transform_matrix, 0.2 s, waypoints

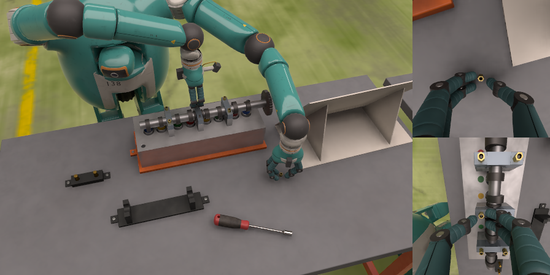R 340 170 176, 0 1 -100, 99 -11 0, 13, tips 0 -16 146, 12 15 147, -12 14 147. L 608 357 17, 0 0 -100, 45 89 0, 17, tips 0 18 146, 12 -16 146, -12 -16 147. Base. Camera 1097 -94 991, -58 23 -78, 38 92 -1
right matrix: 0.110 0.994 0.000 0.340 0.994 -0.110 0.012 0.170 0.012 -0.001 -1.000 0.176; gripper: 0.013; thumb: 0.000 -0.016 0.146; index: 0.012 0.015 0.147; middle: -0.012 0.014 0.147
left matrix: -0.892 0.452 -0.002 0.608 0.452 0.892 0.003 0.357 0.003 0.001 -1.000 0.017; gripper: 0.017; thumb: 0.000 0.018 0.146; index: 0.012 -0.016 0.146; middle: -0.012 -0.016 0.147
base: 0.000 0.000 0.000

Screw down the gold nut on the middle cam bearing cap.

right matrix: -0.379 0.926 -0.006 0.343 0.925 0.379 0.010 0.169 0.012 -0.002 -1.000 0.175; thumb: 0.000 -0.015 0.145
left matrix: -0.892 0.452 -0.003 0.608 0.452 0.892 0.002 0.356 0.003 0.000 -1.000 0.016; index: 0.012 -0.016 0.147; middle: -0.012 -0.016 0.146
